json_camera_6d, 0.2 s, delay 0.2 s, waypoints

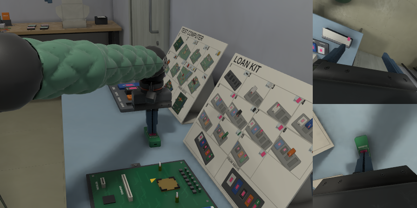R -14 75 994, 0 93 36, -98 8 -20, 3. L -529 -511 1607, 0 93 36, -41 -33 85, 110. Camera 466, 0 -93 -36
{"right": {"position": [-0.014, 0.075, 0.994], "rotation": [0.220, 0.355, -0.908, -0.975, 0.081, -0.205], "gripper": 0.003}, "left": {"position": [-0.529, -0.511, 1.607], "rotation": [-0.911, 0.146, -0.385, -0.411, -0.331, 0.849], "gripper": 0.110}}

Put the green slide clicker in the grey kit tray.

{"right": {"position": [-0.013, 0.075, 0.995], "rotation": [0.229, 0.358, -0.905, -0.973, 0.078, -0.215], "gripper": 0.043}, "left": {"position": [-0.530, -0.511, 1.607], "rotation": [-0.911, 0.147, -0.384, -0.411, -0.331, 0.849], "gripper": 0.110}}
